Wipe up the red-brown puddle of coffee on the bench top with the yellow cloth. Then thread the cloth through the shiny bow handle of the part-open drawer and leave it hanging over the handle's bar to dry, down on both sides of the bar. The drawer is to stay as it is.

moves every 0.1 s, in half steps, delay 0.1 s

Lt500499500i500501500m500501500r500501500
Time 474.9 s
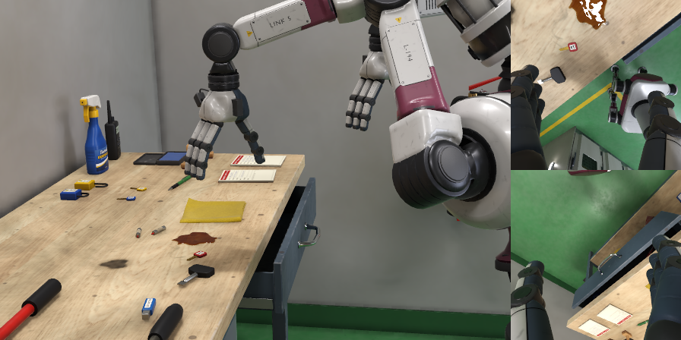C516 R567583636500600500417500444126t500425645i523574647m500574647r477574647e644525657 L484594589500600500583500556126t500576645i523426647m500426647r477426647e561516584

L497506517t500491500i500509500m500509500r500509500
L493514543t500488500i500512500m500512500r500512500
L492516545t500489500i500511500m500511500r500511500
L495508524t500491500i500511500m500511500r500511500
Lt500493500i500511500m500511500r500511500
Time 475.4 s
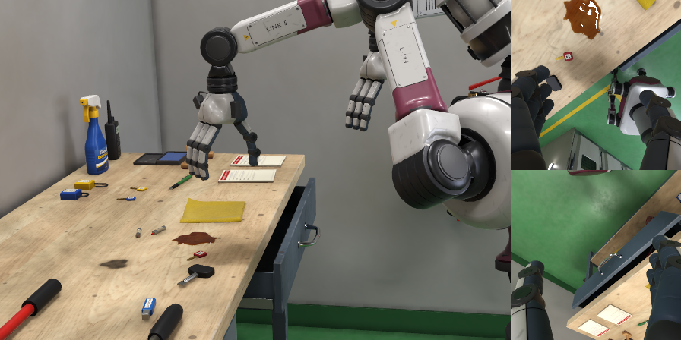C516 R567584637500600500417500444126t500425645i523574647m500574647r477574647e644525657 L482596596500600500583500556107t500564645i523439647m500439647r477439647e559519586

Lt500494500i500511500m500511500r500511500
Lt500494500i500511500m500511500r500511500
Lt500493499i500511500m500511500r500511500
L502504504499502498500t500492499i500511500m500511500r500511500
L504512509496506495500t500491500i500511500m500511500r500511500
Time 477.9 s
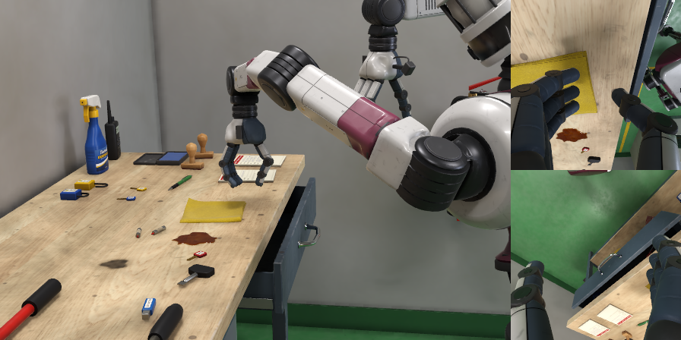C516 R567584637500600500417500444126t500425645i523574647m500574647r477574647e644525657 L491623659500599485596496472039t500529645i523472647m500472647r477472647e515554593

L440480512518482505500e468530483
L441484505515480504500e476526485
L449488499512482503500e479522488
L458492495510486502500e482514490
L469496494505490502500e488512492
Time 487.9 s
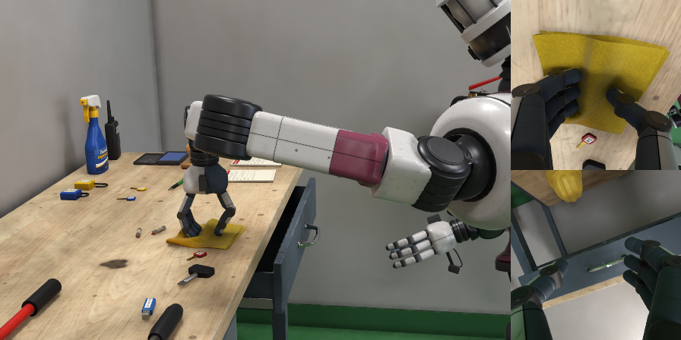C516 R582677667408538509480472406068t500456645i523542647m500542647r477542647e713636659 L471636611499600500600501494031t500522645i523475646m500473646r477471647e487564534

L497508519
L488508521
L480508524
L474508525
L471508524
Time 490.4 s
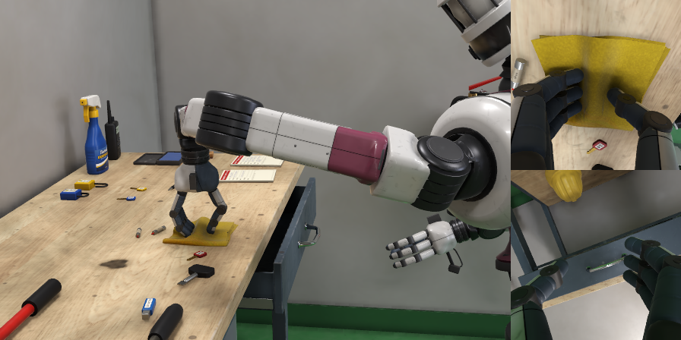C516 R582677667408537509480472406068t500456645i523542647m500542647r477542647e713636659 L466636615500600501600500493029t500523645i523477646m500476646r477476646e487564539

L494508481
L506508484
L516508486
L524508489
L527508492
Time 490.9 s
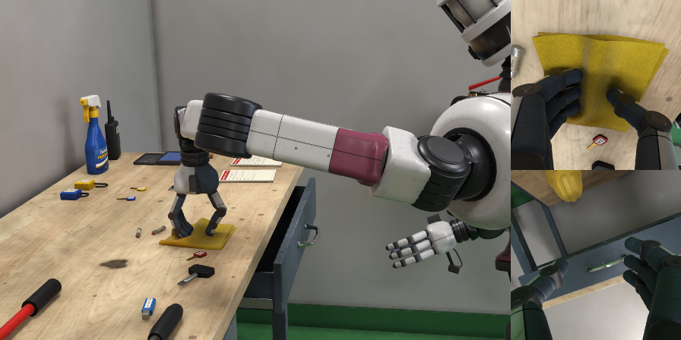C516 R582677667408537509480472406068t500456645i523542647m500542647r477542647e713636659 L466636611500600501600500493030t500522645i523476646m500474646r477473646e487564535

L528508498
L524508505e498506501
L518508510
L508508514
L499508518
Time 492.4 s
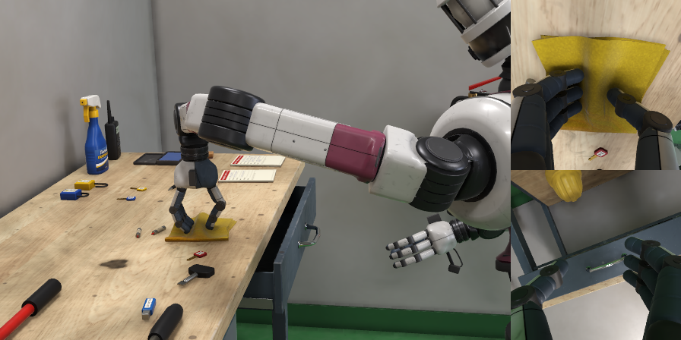C516 R582677667408537509480472406068t500456645i523542647m500542647r477542647e713636659 L465636621500600500600500494029t500523645i523477646m500476646r477476646e488563547

L506508543
L504508553e507510550
L506508557e509512555
L507508558e513510558
L507508560e516510559
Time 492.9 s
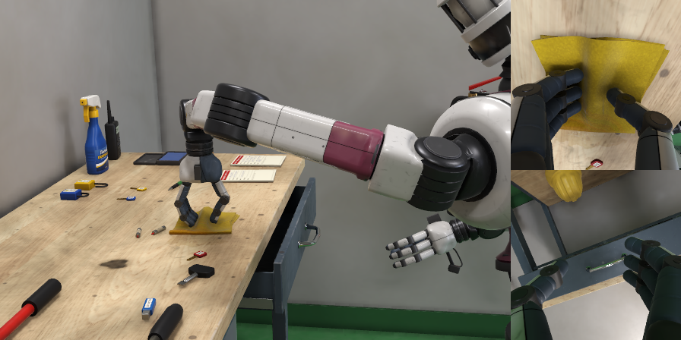C516 R582677667408537509480472406068t500456645i523542647m500542647r477542647e713636659 L467636633500600500600500494029t500523645i523476646m500476646r477475646e490564557

L506508557e516512554
L504508549
L502508530
L502508514
hold
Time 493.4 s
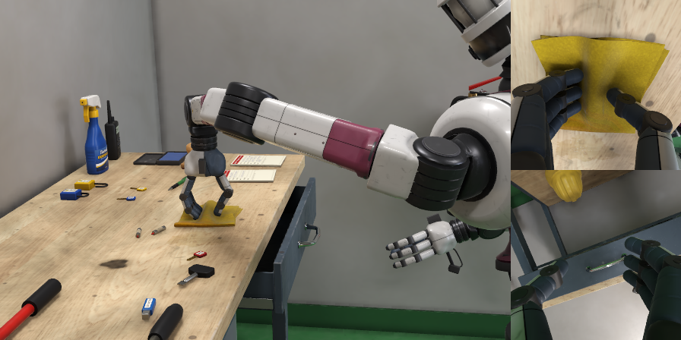C516 R582677667408537509480472406068t500456645i523542647m500542647r477542647e713636659 L468636644500600500600500494029t500523645i523476646m500476646r477475646e494566569

hold
hold
L501508488
L504508470
L506508445
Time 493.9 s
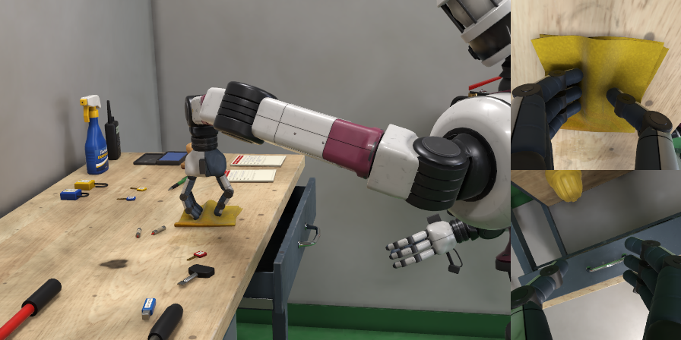C516 R582677667408537509480471406068t500456645i523542647m500542647r477542647e713636659 L468636642500600500600500493029t500522645i523476646m500475646r477474646e494566568

L507508429
L508508426e480498421
L508508431
L504508441
L500508452
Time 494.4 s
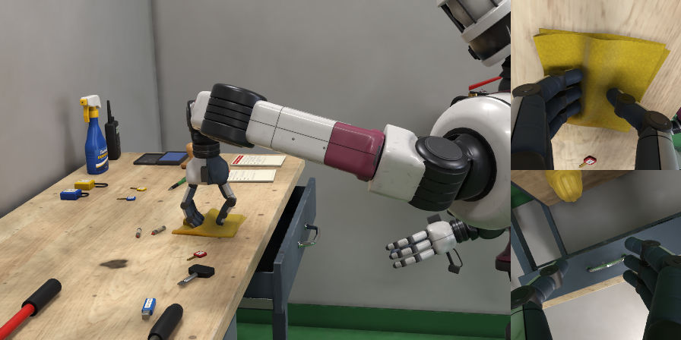C516 R582677667408537509480471406068t500456645i523542647m500542647r477542647e713636659 L470636626499600501600501493029t500522645i523476646m500475646r477474646e489563551

L499508463
L499508468
L499508468
L496508467
L495508469
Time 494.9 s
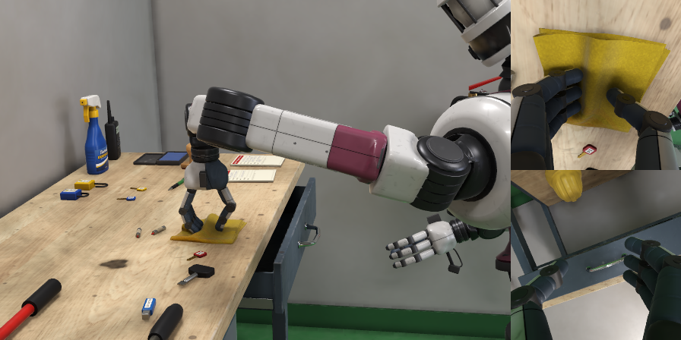C516 R582677667408537509480471406068t500456645i523542647m500542647r477542647e713636659 L470636618500600501600500493029t500522645i523476646m500475646r477474646e488563542

L493508475
L487508480
L480508485
L476508491
L476508495
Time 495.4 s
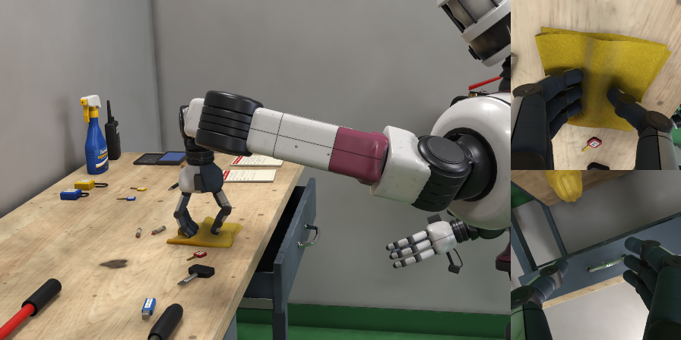C516 R582677667408537509480472406068t500456645i523542647m500542647r477542647e713636659 L468636613500600501600500493029t500523645i523477646m500476646r477476646e487564537

L480508505
L486508513
L492508521
L496508526
L498508529
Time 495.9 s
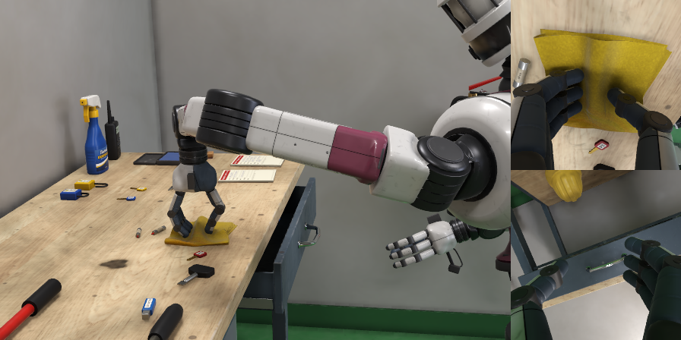C516 R582677667408537509480472406068t500456645i523542647m500542647r477542647e713636659 L465636616500600500600500494029t500523645i523477646m500476646r477476646e487563540

L499508531e500510529
L501508537e500510535
L503508545
L507508558
L510508570
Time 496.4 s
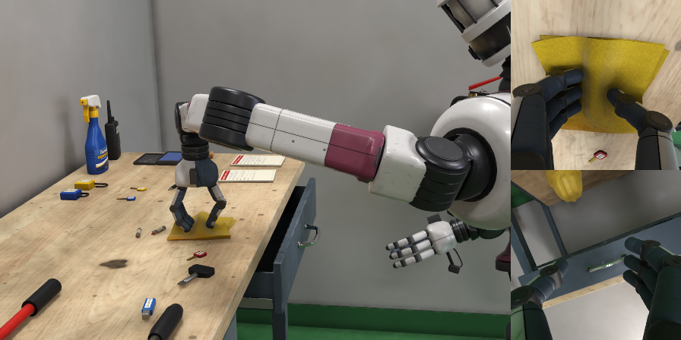C516 R582677667408537509480472406068t500456645i523542647m500542647r477542647e713636659 L465636625500600500600500494029t500523645i523477646m500476646r477475646e488564549

L509508575
L511508574
L508508562
L506508548
L504508529
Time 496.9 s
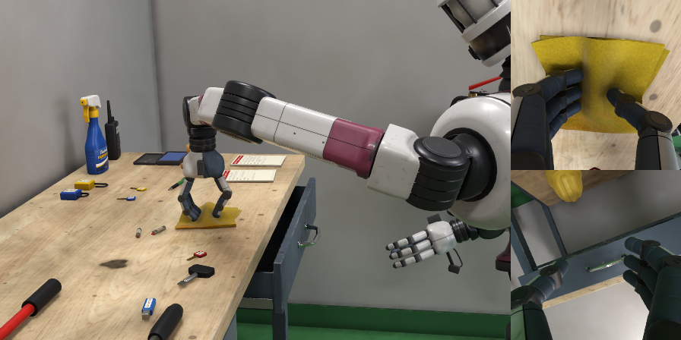C516 R582677667408538509480472406068t500456645i523542647m500542647r477542647e713636659 L468636642500600500600500494029t500523645i523477646m500476646r477475646e493565567

hold
hold
hold
hold
L501492502
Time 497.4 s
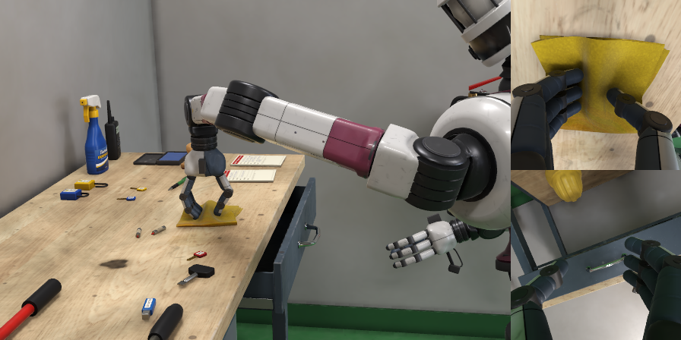C516 R582677667408537509480472406068t500456645i523542647m500542647r477542647e713636659 L468636644500600500600500494029t500523645i523477646m500476646r477475646e494565570

L502480504500498500500
L505476506500488500500t500502500i500498500m500498500r500498500
L510480508500478500500t500507500i500495500m500496500r500496500e505494502
L513488509500470500500t500510500i500493500m500494500r500495500e504496505
L513494509500466500500e505494506
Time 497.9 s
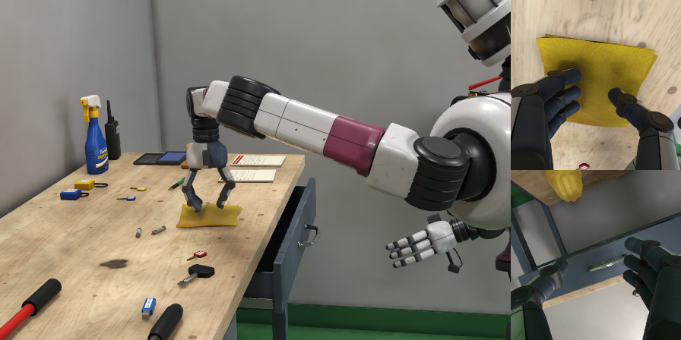C516 R582677667408537509480472406068t500456645i523542647m500542647r477542647e713636659 L470631645500600500600500505036t500526645i523473646m500473646r477472646e495563570

L516494510500464500500e506492508
L516494510500464500500e506492508
L516496510500466500500e506492508
L516498510500466500500e507492510
L516504510498466501500e509496509
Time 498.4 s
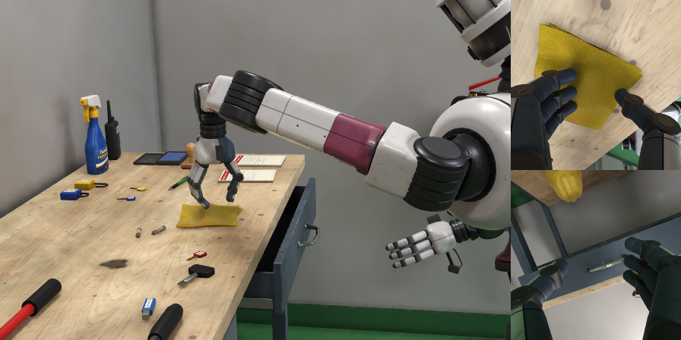C516 R582677667408538509480472406068t500456645i523542647m500542647r477542647e713636659 L474630648500600500593500536046t500533645i523469646m500469646r477469646e497561572

L516510510498466501500e507500510
L514514511500466500500
L513514509500468500500
L511514506500476500500
L506518504500486500500
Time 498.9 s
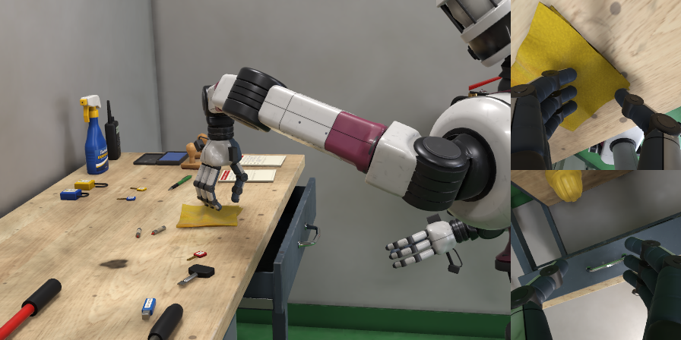C516 R582677667408537509480472406068t500456645i523542647m500542647r477542647e713636659 L478632650499600499578501563046t500533645i523469646m500469646r477469646e498561575

L502518504500494500500
L501514502
L500508500
hold
hold
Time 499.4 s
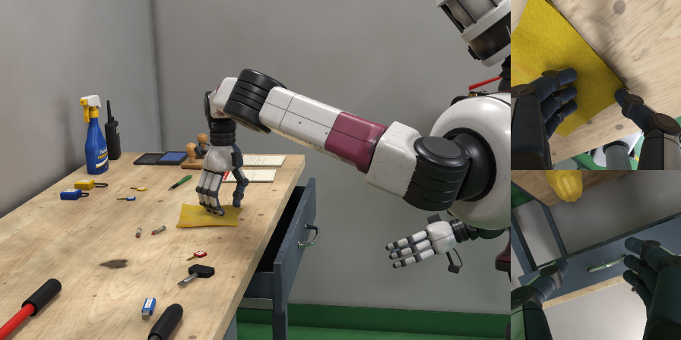C516 R582677667408537509480472406068t500456645i523542647m500542647r477542647e713636659 L478635651499600499575501566046t500533645i523469646m500469646r477469646e498562576

Lt500496500i500503500m500504500r500504500
Lt500495500i500504500
Li500504500m500504500r500505500
Lt500495500i500504500m500504500r500504500
Lt500497499i500501500m500501500r500501500
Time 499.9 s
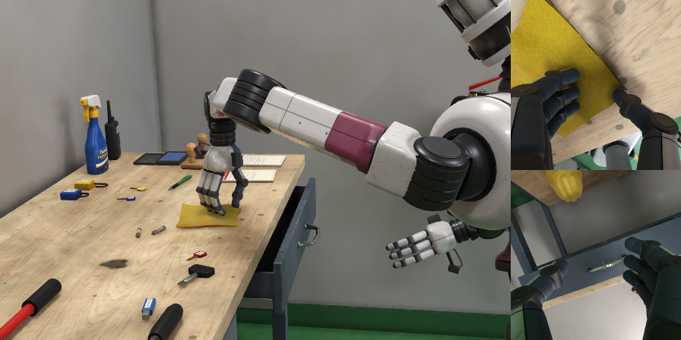C516 R582677667408538509480472406068t500456645i523542647m500542647r477542647e713636659 L478635651499600499575501566039t500529645i523473646m500473646r477473646e498562576

Lt500492498i500503499m500503499r500503499
Lt500487497i500506499m500506499r500506499
Lt500488497
Li500505500m500505500r500505500
Lt500497500
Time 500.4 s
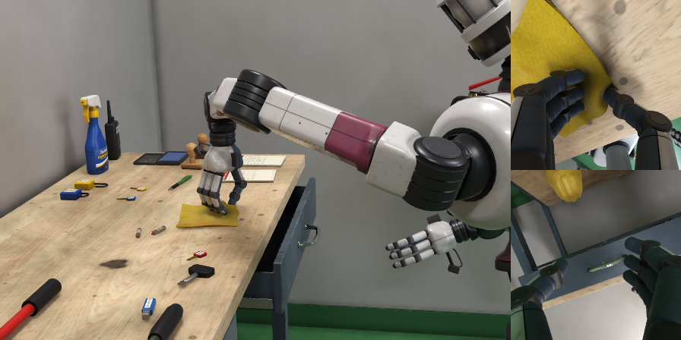C516 R582677667408538509480472406068t500456645i523542647m500542647r477542647e713636659 L478635651499600499575501566021t500517642i523479645m500479645r477479645e498562576

Lt500501501
Lt500502502
Lt500503502i500500501
Lm500500501
Lt500506501i500496501m500496501r500496501
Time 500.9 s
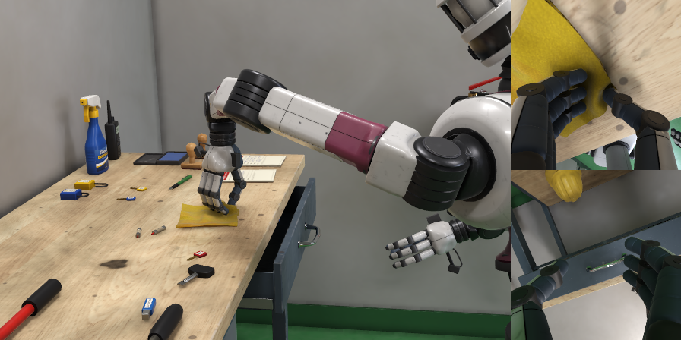C516 R582677667408538509480472406068t500456645i523542647m500542647r477542647e713636659 L478635651499600499575501566019t500518644i523480646m500481646r477481646e498562576

Lt500512501i500491500m500490501r500490501
Lt500516501i500487500m500487500r500486501
Lt500515501i500489500m500489500
Lt500513500r500493500
Lt500510500
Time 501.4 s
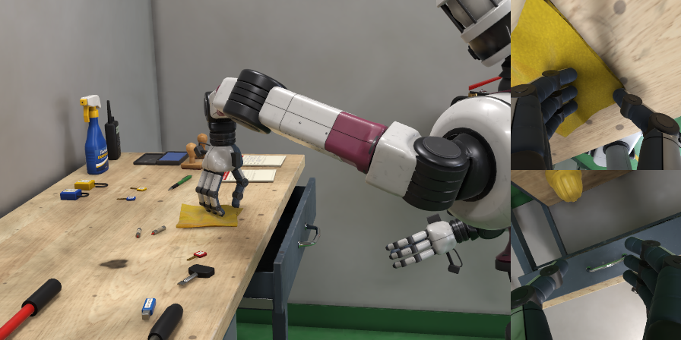C516 R582677667408538509480472406068t500456645i523542647m500542647r477542647e713636659 L478635651499600499575501566046t500532645i523468646m500468647r477469647e498562576

Lt500507500
hold
hold
Lt500498500i500501500m500501500r500502500
Lt500493500i500503500m500503500r500503500
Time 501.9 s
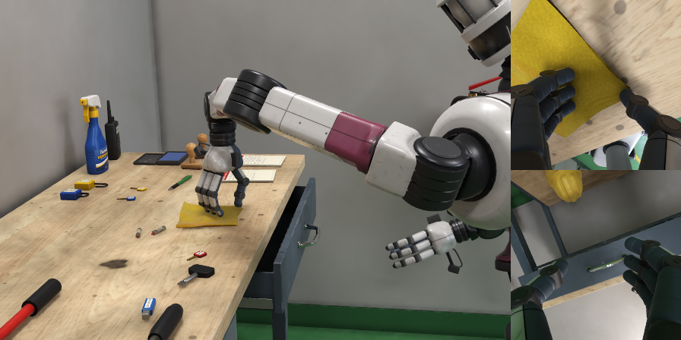C516 R582677667408538509480472406068t500456645i523542647m500542647r477542647e713636659 L478635651499600499575501566054t500539645i523467646m500467646r477467647e498562576

Lt500490499i500505499m500505499r500505499
hold
Li500503500m500504500r500504500
Lt500498500i500502500
hold
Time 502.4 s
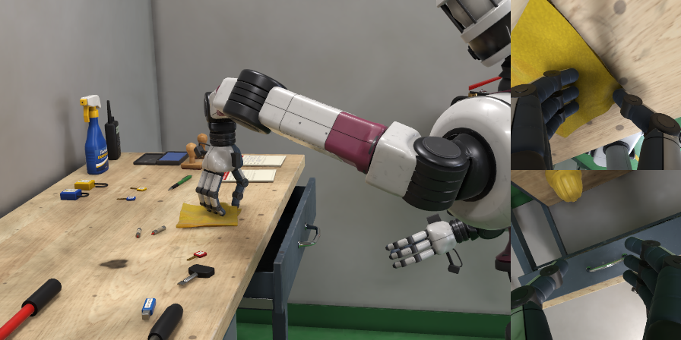C516 R582677667408538509480472406068t500456645i523542647m500542647r477542647e713636659 L478635651499600499575501566040t500530644i523471646m500472646r477472646e498562576

Li500502500
L500498500t500501501m500501500r500501500
Lt500497500i500503500m500503500r500503500
L500498500t500492498i500505499m500505499r500505499
Lt500489497i500506499m500506499r500507499
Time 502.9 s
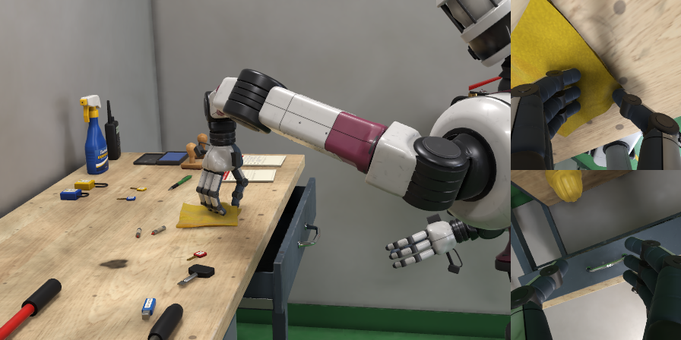C516 R582677667408538509480472406068t500456645i523542647m500542647r477542647e713636659 L478635651499600499575501566037t500529644i523474646m500474646r477474646e498562576

Lt500501501i500499501m500498501r500498501
Lt500504502r500496501
Li500496501m500496501
hold
hold
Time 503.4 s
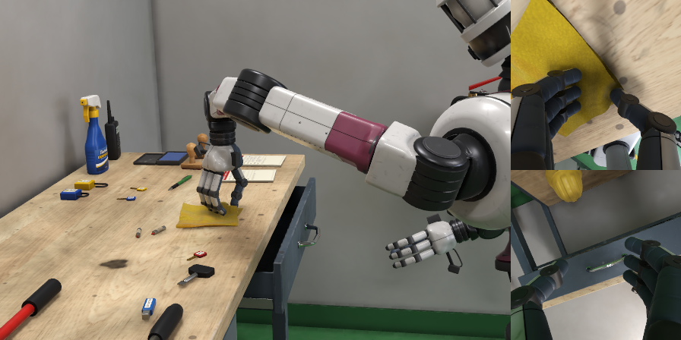C516 R582677667408538509480472406068t500456645i523542647m500542647r477542647e713636659 L478635651499600499575501566036t500527645i523474646m500474647r477474647e498562576

hold
Lt500498500i500502500m500503500r500503500
Lt500495500i500505500m500506500r500505500
L500498500r500505500
Lt500496500i500505500m500504500r500504500
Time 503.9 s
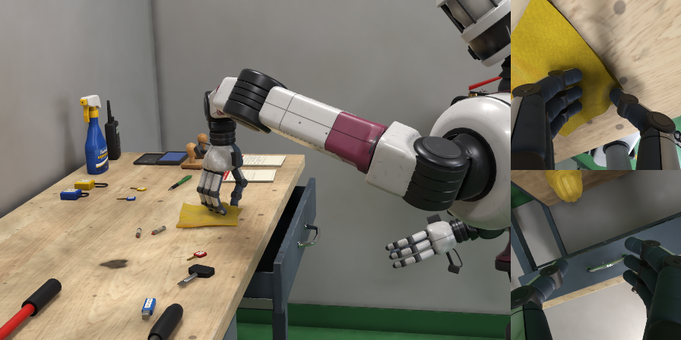C516 R582677667408538509480472406068t500456645i523542647m500542647r477542647e713636659 L478635651499600499575501566030t500525645i523476646m500477647r477477647e498562576

Li500501500
Li500501500
Lt500497499i500501499m500502499r500502499
Lt500499500i500501500m500501500r500501500
hold
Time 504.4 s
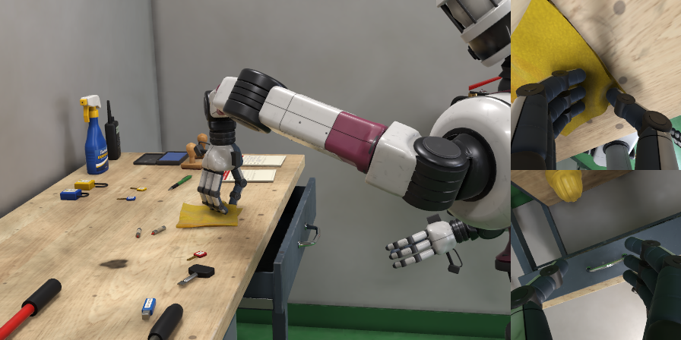C516 R582677667408538509480472406068t500456645i523542647m500542647r477542647e713636659 L478635651499600499575501566024t500522645i523479646m500480647r477480647e499561576

hold
hold
L500498500
L500496500t500496500i500504500m500505500r500504500
Lr500505500
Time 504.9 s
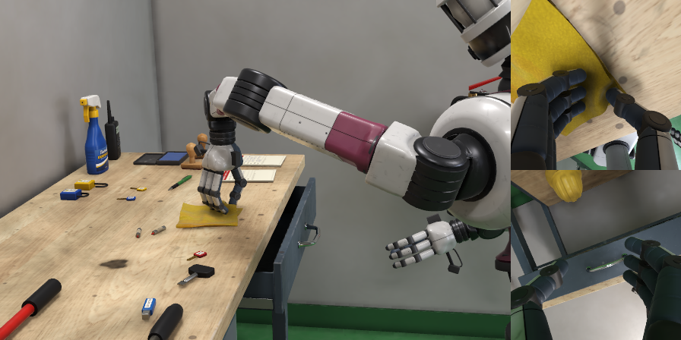C516 R582677667408538509480472406068t500456645i523542647m500542647r477542647e713636659 L478634651499600499575501566023t500521645i523480646m500481647r477480647e499561576

Lt500496500i500505500
Lt500497499i500501499m500502499r500502499
Lt500498500i500502500m500501500r500501500
Lt500497499i500501500m500502499r500502499
Lt500495498i500502499m500503499r500503499
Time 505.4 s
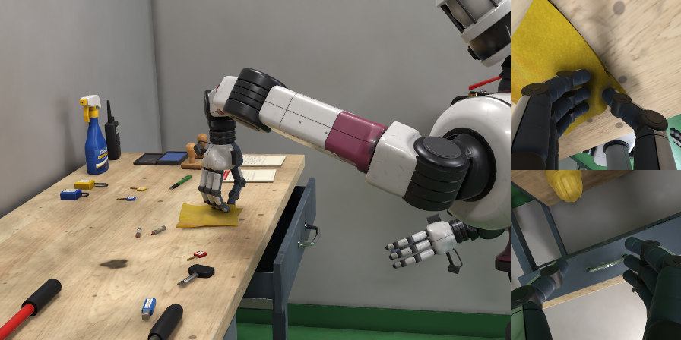C516 R582677667408538509480472406068t500456645i523542647m500542647r477542647e713636659 L478634651499600499575501566014t500517644i523484646m500486646r477485646e499561576

Lt500494498i500503499m500504499r500504499
hold
Lt500498500i500501500
hold
Lt500502501m500500501r500499501
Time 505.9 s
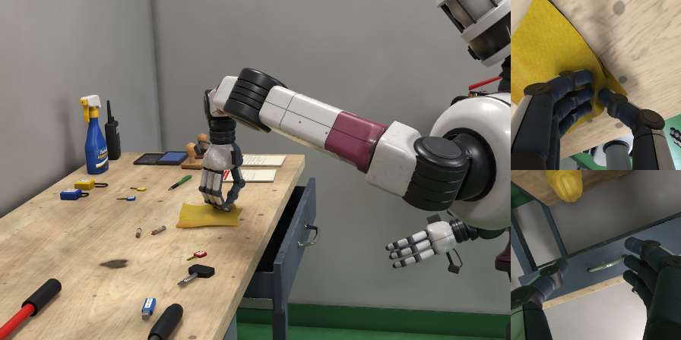C516 R582677667408538509480472406068t500456645i523542647m500542647r477542647e713636659 L478634651499600499575501566005t500512643i523487645m500489645r477489645e499561576

L500498500i500499501m500499501
L500494500t500502501
L500494500t500502501
L500496500
Lt500503501m500497500r500498500
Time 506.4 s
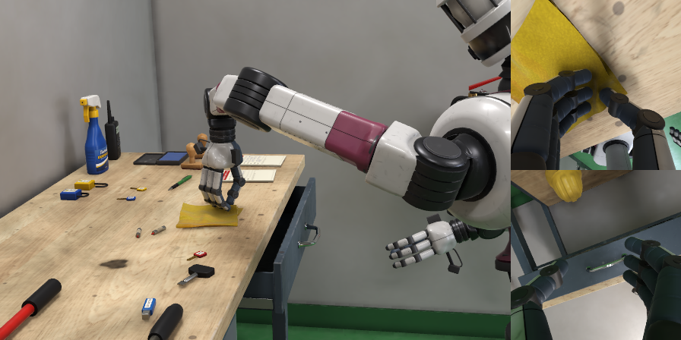C516 R582677667408538509480472406068t500456645i523542647m500542647r477542647e713636659 L478633651499600499575501566007t500514644i523486646m500489646r477488646e499561576

Li500499500r500497500
Lm500496500
Lt500510500i500490500m500489500r500490500
Lt500518500i500482500m500482500r500482500
Lt500517500m500484500r500483500
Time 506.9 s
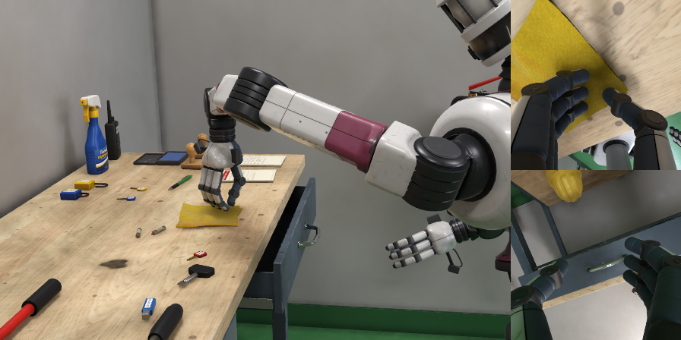C516 R582677667408538509480472406068t500456645i523542647m500542647r477542647e713636659 L478633651499600499575501566016t500517645i523484646m500483646r477484646e499561576

Lt500512500i500489500m500489500
Lr500495500
hold
hold
hold
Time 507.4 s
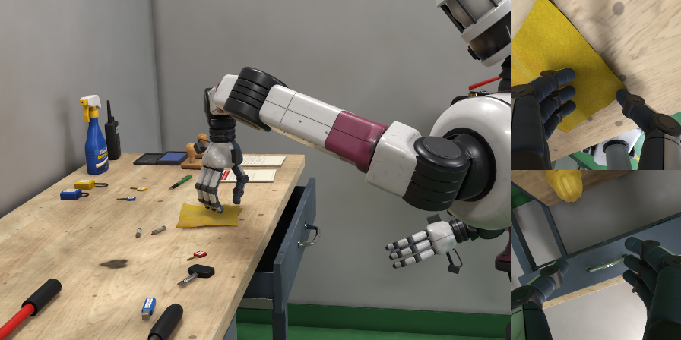C516 R582677667408538509480472406068t500456645i523542647m500542647r477542647e713636659 L478633651499600499575501566049t500534645i523467646m500467646r477467646e499561576

L500504500
L501508502
L501510502
hold
L502504499
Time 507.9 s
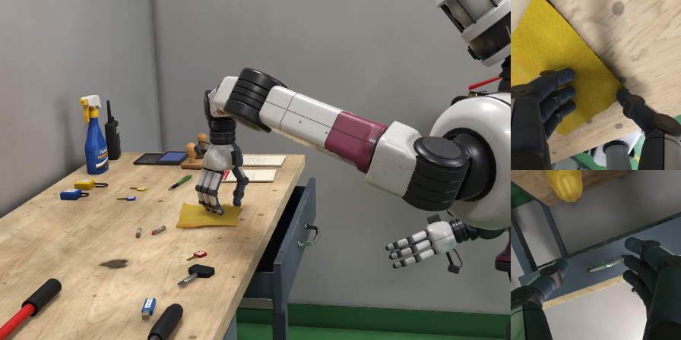C516 R582677667408538509480471406068t500456645i523542647m500542647r477542647e713636659 L478635651499600499575501566050t500534645i523467646m500467646r477467646e499561576

Lt500494500i500506500m500506500r500506500
L500500500t500491500i500508500m500508500r500508500
Lt500495499i500502500m500502500r500502500
Lt500490497i500505499m500505499r500505499
Lt500499500i500501500m500501500r500501500
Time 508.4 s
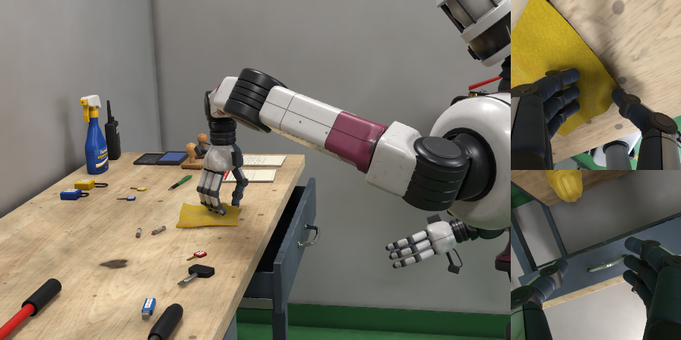C516 R582677667408538509480472406068t500456645i523542647m500542647r477542647e713636659 L478635651499600499575501566039t500528645i523472646m500472646r477472646e499561576

Lt500497500i500504500m500504500r500504500
Lt500498502i500504501m500504501r500504501
Lt500497501
Lt500498500i500501500m500501500r500501500
Lt500499500i500501500m500501500r500501500
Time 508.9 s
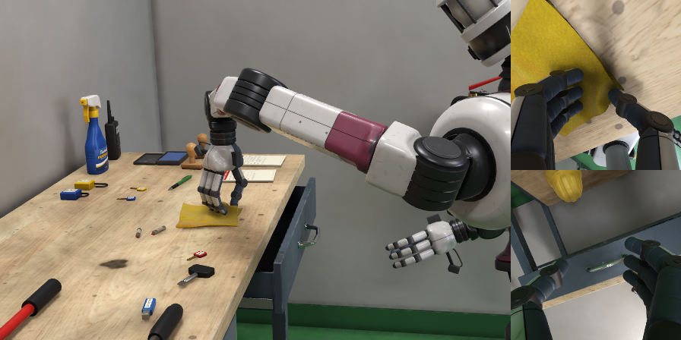C516 R582677667408538509480472406068t500456645i523542647m500542647r477542647e713636659 L478635651499600499575501566029t500524645i523477647m500477647r477477647e499561576

Lt500499500i500502500m500502500r500502500
hold
Lr500501500
hold
hold
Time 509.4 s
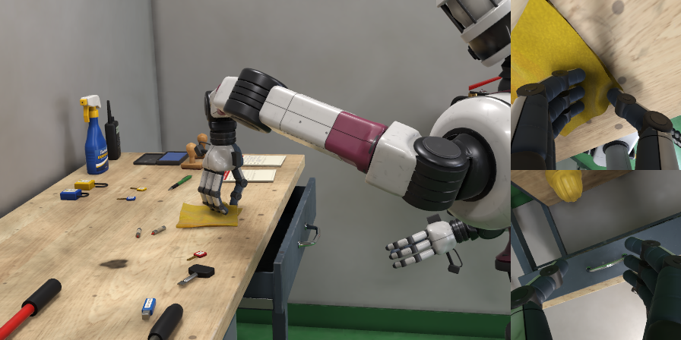C516 R582677667408538509480472406068t500456645i523542647m500542647r477542647e713636659 L478635651499600499575501566027t500523645i523479647m500479647r477479647e499561576

Lt500498500i500501500m500501500r500501500
Lt500496499i500502499m500503499r500503499
Lt500496500i500504500m500504500r500504500
Lt500496498i500503499m500503499r500503499
Lt500500501i500500501m500501500r500500501
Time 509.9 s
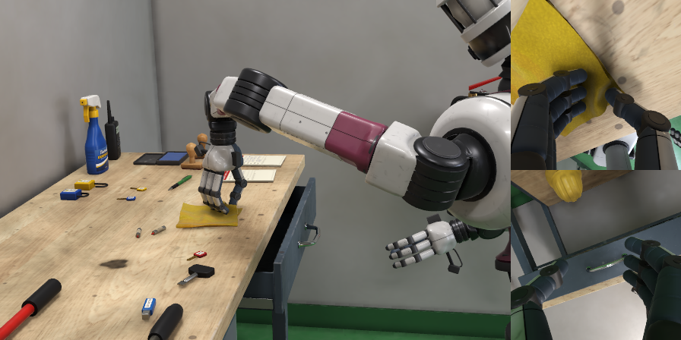C516 R582677667408538509480472406068t500456645i523542647m500542647r477542647e713636659 L478635651499600499575501566021t500520645i523481646m500482646r477482646e499561576

Lt500498500i500501500m500501500r500501500
Lt500495499i500502500m500502500r500502500
Lt500491497i500505498m500505499r500505498
Lt500490496i500506498m500506498r500506498
Lt500490496i500506498m500506498r500506498
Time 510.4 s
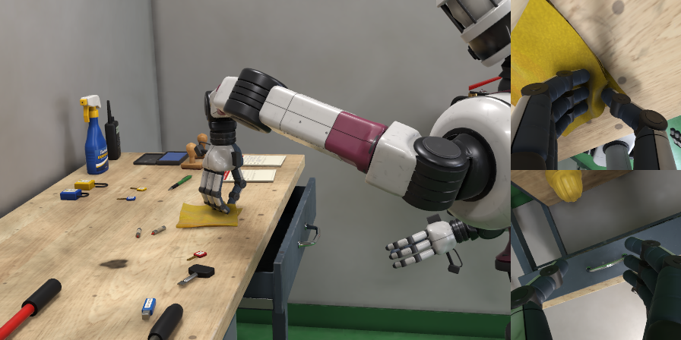C516 R582677667408538509480472406068t500456645i523542647m500542647r477542647e713636659 L478635651499600499575501566011t500514643i523485646m500485646r477485646e499561576

hold
Li500503500m500503500r500503500
L500496500i500503500m500503500r500503500
L500490500t500497500
L500482500i500502500m500504499r500503500
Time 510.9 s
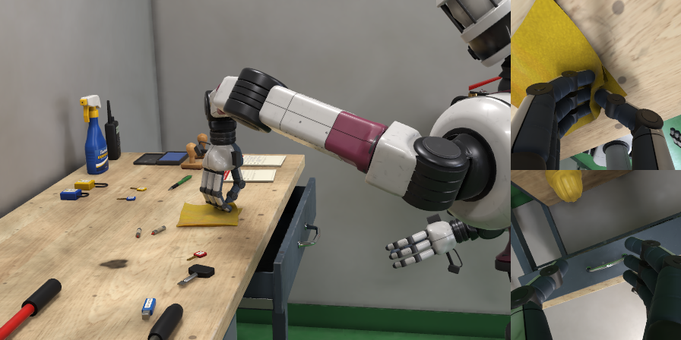C516 R582677667408538509480472406068t500456645i523542647m500542647r477542647e713636659 L478634651499600499575501566001t500507640i523490645m500489645r477490645e499561576

L500474500t500496500i500502500
L500474500t500496499i500502500m500505499
L500484500t500495498i500503499m500506498r500503499
L500494500
Lm500507498
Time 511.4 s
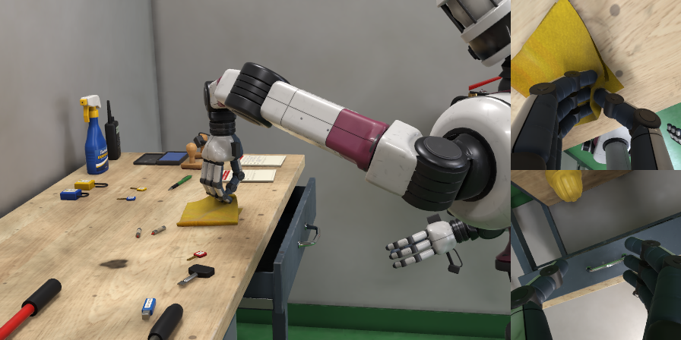C516 R582677667408538509480472406068t500456645i523542647m500542647r477542647e713636659 L478629651499600499575501566000t500506641i523493644m500488646r477493645e499559575

Lt500495498
Li500501500
Lt500497499i500500501m500505498r500501500
Lt500507503i500496502m500499500r500497502
Li500500502r500500502
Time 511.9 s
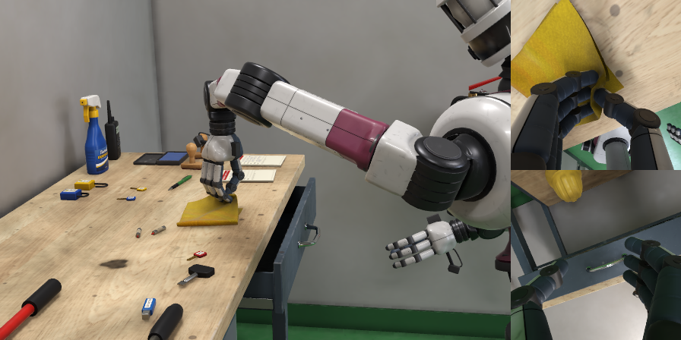C516 R582677667408538509480472406068t500456645i523542647m500542647r477542647e713636659 L478629651499600499575501566000t500507642i523493645m500489646r477493645e499559576

Li500502502r500502502
Lr500504501
Li500505500r500505500
Li500506499r500506499
Lt500498500i500502499m500501500r500502499
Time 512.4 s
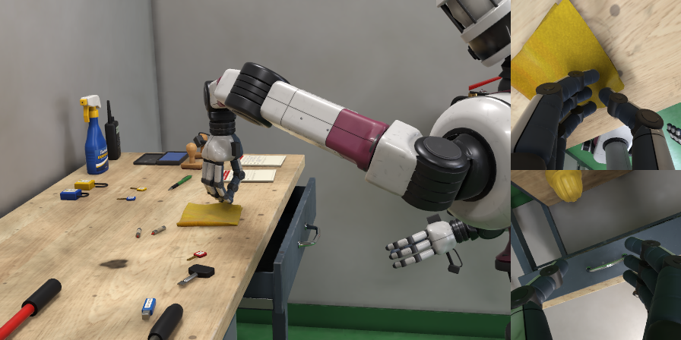C516 R582677667408538509480472406068t500456645i523542647m500542647r477542647e713636659 L478629651499600499575501566007t500513644i523496647m500488646r477496647e499559576

Lt500500501i500499500m500500501r500499500
Lt500496500m500504500
Lt500496500m500505500
Lt500495500m500506500
Lt500495500m500505500
